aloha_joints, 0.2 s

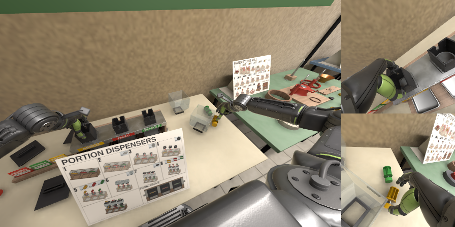R joints 64 84 -86 94 58 -42 76, 472 -514 79, 12 25 -96, 73 -68 -9, 68, tips 15 5 124, 24 88 125, 6 89 125, -10 40 66, -21 39 60. L joints 75 52 -74 108 51 -76 57, 536 222 190, 0 2 -100, -100 -2 0, 51, tips 15 -14 125, 24 -80 126, 6 -80 126, -10 -43 56, -22 -42 51. Torso joints 403. Base. Head -21 45. Camera 98 -31 615, 66 -26 -71, -37 -93 0
[1.315, 0.912, -1.294, 1.892, 0.897, -1.333, 0.997, 0.53, 0.015, -0.014, 0.125, 0.024, -0.080, 0.126, 0.006, -0.080, 0.126, -0.010, -0.043, 0.056, -0.022, -0.042, 0.051, 1.121, 1.462, -1.494, 1.640, 1.010, -0.733, 1.326, 0.71, 0.015, 0.005, 0.124, 0.024, 0.088, 0.125, 0.006, 0.089, 0.125, -0.010, 0.040, 0.066, -0.021, 0.039, 0.060, 0.403, 0.000, 0.000, 0.000, -0.375, 0.782]

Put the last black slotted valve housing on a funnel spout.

[1.304, 0.913, -1.298, 1.891, 0.887, -1.324, 1.001, 0.37, 0.017, -0.036, 0.121, 0.024, -0.068, 0.124, 0.006, -0.067, 0.122, -0.011, -0.043, 0.056, -0.022, -0.042, 0.051, 1.121, 1.462, -1.494, 1.640, 1.010, -0.733, 1.326, 0.71, 0.015, 0.005, 0.124, 0.024, 0.089, 0.125, 0.006, 0.089, 0.125, -0.010, 0.040, 0.066, -0.021, 0.039, 0.060, 0.403, 0.000, 0.000, 0.000, -0.375, 0.782]
